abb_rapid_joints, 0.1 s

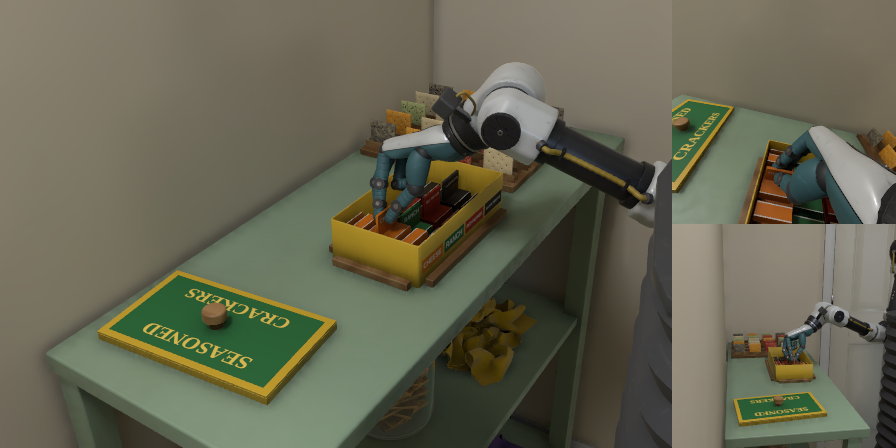R joints -2 5 117 5 -66 36, 466 -232 78, 26 35 -90, 90 -44 9, 0, tips 15 39 123, 24 50 125, 6 52 124, -10 43 55, -22 42 51. Torso joints 428. Base. Camera 186 629 589, 33 -80 -50, -93 -35 -5
MoveAbsJ [-2.5,5.4,117.1,4.5,-65.9,36.1], vmax, fine, tool0;
g_MoveTo 0.0;
Set_thumb [14.8,38.9,122.9];
Set_index [24.1,49.6,125.5];
Set_middle [6.2,52.1,124.4];
Set_ring [-9.9,43.3,55.5];
Set_little [-21.8,41.7,50.9];
Set_torso [427.6];
Set_base [0.0,0.0,0.0];

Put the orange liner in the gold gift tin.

MoveAbsJ [-3.5,4.9,114.1,4.2,-61.8,35.6], vmax, fine, tool0;
Set_thumb [24.7,83.8,91.5];
Set_index [14.3,21.4,108.4];
Set_middle [4.1,28.2,108.2];
Set_ring [-10.3,42.8,55.5];
Set_little [-21.4,41.7,51.3];
Set_base [0.0,0.1,0.0];
